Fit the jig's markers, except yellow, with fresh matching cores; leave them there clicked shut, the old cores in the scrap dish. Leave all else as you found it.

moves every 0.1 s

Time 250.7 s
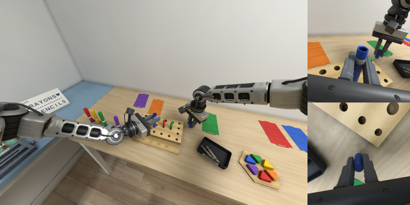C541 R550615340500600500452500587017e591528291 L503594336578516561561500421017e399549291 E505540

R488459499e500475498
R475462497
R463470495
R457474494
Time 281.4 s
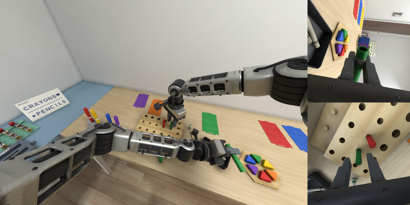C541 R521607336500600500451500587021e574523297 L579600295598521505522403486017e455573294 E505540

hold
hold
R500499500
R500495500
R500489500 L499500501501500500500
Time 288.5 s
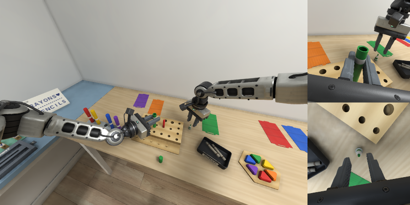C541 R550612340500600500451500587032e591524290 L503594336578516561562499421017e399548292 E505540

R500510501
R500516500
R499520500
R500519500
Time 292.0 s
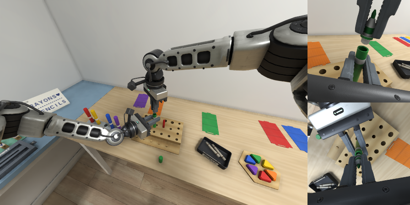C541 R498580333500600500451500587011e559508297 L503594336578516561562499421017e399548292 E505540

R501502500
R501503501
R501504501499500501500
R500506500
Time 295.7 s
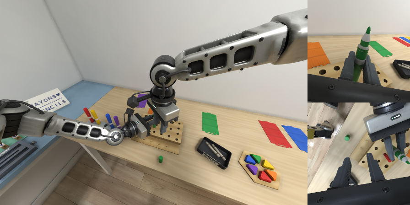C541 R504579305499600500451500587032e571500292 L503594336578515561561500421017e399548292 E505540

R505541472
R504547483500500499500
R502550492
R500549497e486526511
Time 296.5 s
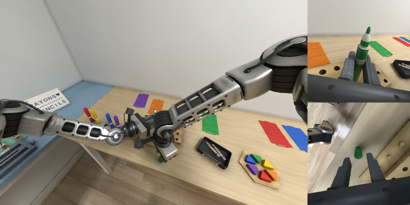C541 R506613296500600500451500587032e564515298 L503594336578515561562500421017e399548292 E505540

R500500500
hold
hold
R499504500
R499510499
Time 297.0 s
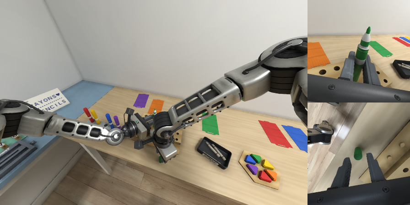C541 R505614296500600500451500587032e564516299 L503594336578515561562500421017e399548292 E505540

R499516499
R500520500
R500519500
R500514500
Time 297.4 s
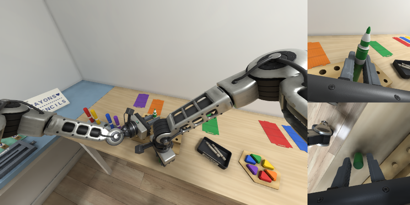C541 R505622296500600500451500587032e562521300 L503594336578515561562500421017e399548292 E505540

R500507500
R500502500
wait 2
R500500500500500500468
hold
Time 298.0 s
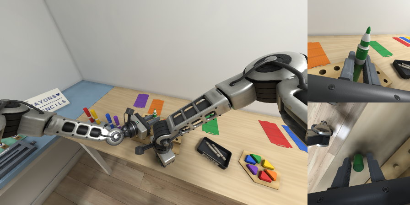C541 R505623296500600500451500587020e561523300 L503594336578515561562500421017e399548292 E505540

hold
hold
R500495500
R500485500
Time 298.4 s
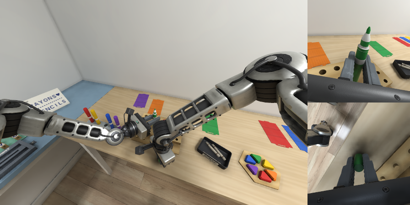C541 R505622296500600500451500587017e562522300 L503594336578515561562500421017e399548292 E505540

R500472500
R500460500
R500453501e511468492
R500451503e511468490
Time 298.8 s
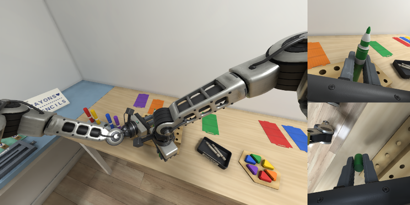C541 R505606296500600501451499587017e566512297 L503594336578515561561500421017e399548292 E505540

R499452509e510473490
R497456517
R495461527
R494468535
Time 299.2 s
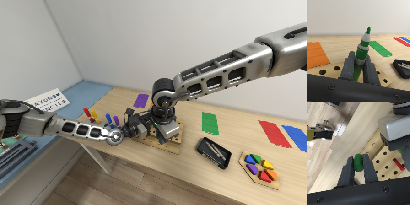C541 R504587303500600500451500587017e569503294 L503594336578515561562500421017e399548292 E505540

R493474541
R492477543
R492478544
R492478544
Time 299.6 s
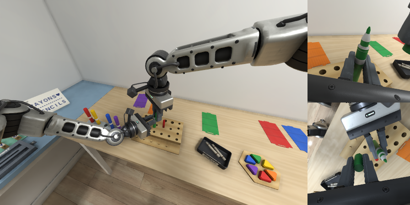C541 R501576322500600500451500587017e565503295 L503594336578515561562500421017e399548292 E505540

R494486536
R496498524
R498504512
hold
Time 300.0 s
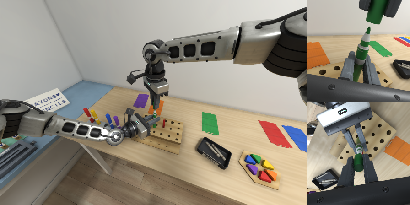C541 R499573333500600500451500587017e560506296 L503594336578515561562500421017e400548292 E505540

R500501501
hold
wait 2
R500501500499500501500
R500502500
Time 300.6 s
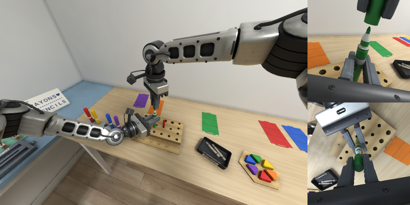C541 R499574333500600500451500587017e560506297 L503594336578515561562500421017e400548292 E505540

R501504500499500502500
R500511500
R500518500e499506502
R499519500
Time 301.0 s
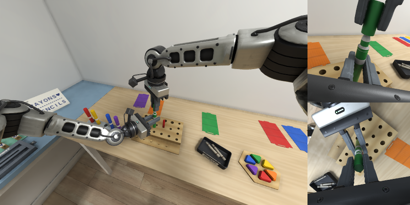C541 R499578333498600499451500587017e560508297 L503594336578515561562500421017e399548292 E505540

R499515500
R500512500 L500497500
R500510500 L500495500501500499500
R501511500 L501491500
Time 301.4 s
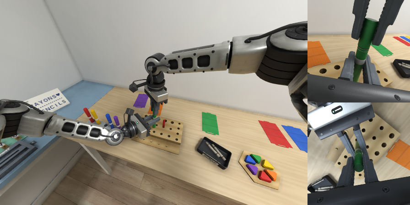C541 R498583333497600499451500587017e560510298 L502595336578516561562499421017e399548292 E505540

R501514500 L502488500502500498500
L502486500
hold
R502508500 L503489500
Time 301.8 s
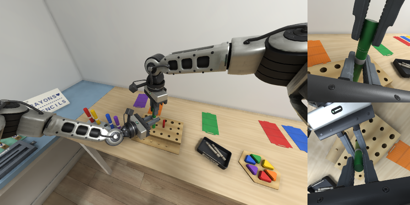C541 R498583333497600498451500587017e560511298 L502595336578517561562499421017e399548292 E505540

R503503500 L503492500502501499500
R502499500 L502495500
R501497500 L501498500
R500498500 L500501500
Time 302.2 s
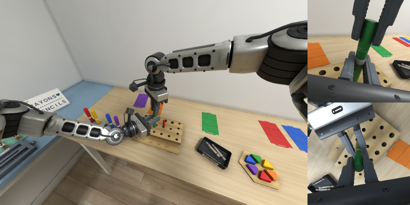C541 R499582333498600499451500587017e560510298 L503594336578515561561500421017e399548292 E505540

hold
hold
R500499500500500500514
hold
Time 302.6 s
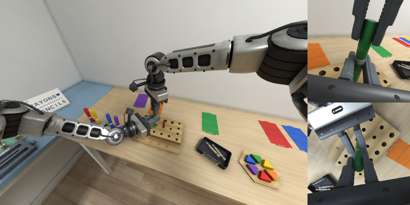C541 R499582333498600499451500587030e560510298 L503594336578515561561500421017e399548292 E505540

hold
hold
R500497500
R500491500
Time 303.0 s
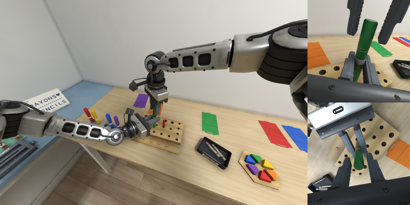C541 R499581333498600499451500587031e560510298 L503594336578515561561500421017e399548292 E505540

R500483500
R500477500
R500479500500500499500 L493500497500498500500
R500486499501500498500 L480500492500496500500
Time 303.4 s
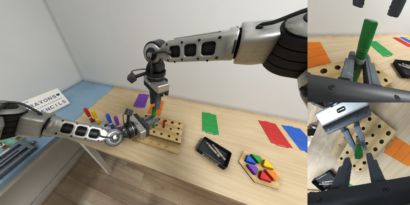C541 R499572333499600499451500587031e560506296 L500594335577515562563500422017e398548291 E505540

R499492499 L465500487500493500500
L454499483500490500500e469495472
L447499483501489500500e467492467
L445499486501488499500e468490464
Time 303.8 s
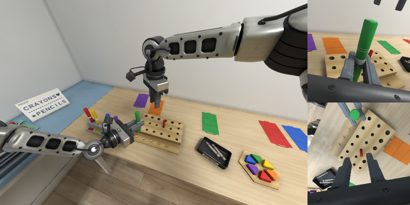C541 R499571333500600500451500587031e560505296 L480594328567515573573500432017e386546280 E505540

L444499489501488499500
L443499491500487499500
L442500492500487500500
L442500493501487500500
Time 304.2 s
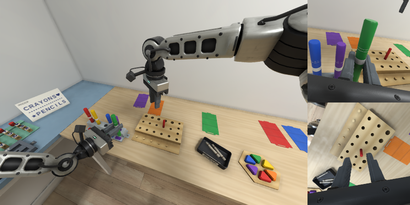C541 R499571333500600500451500587031e560505296 L455594324552514584585500447017e375541262 E505540

L442500497501487500500
L442499501501486499500
L448499512501487499500
L461499526500489500500
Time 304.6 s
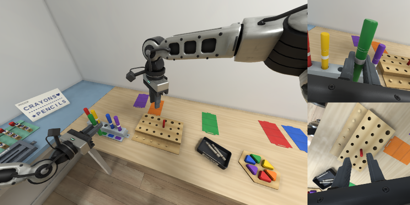C540 R499571333500600500451500587031e560505296 L432593327535512593594500465017e370536248 E505540

L480500537500492500500
L499500542
L508503535
L507508521
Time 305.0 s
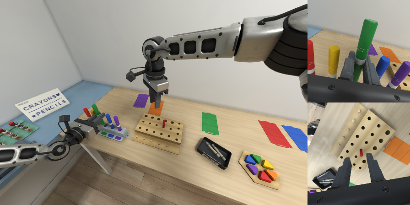C541 R499571333500600500451500587031e560505296 L431594342531512594595500469017e372538255 E505540

L504509508
L501506502
L500502500
hold
hold
